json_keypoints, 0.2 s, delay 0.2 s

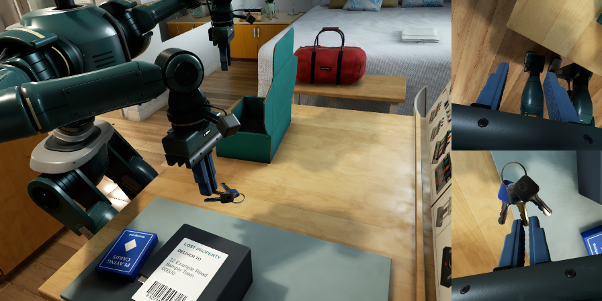R 441 -352 96, 11 -3 -99, -32 -95 -1, 7. L 369 236 137, 0 0 -100, -1 -100 0, 44. Base. Camera 588 -812 450, -20 84 -51, 98 18 -8
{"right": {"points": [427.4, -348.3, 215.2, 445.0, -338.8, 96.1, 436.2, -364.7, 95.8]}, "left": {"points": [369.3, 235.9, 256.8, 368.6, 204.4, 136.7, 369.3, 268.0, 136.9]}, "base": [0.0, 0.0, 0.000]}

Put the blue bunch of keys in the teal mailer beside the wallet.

{"right": {"points": [420.5, -268.8, 250.0, 436.8, -262.0, 130.9, 431.3, -281.4, 130.7]}, "left": {"points": [369.2, 236.1, 256.3, 368.5, 204.5, 136.3, 369.1, 268.1, 136.4]}, "base": [-0.1, 0.0, 0.000]}
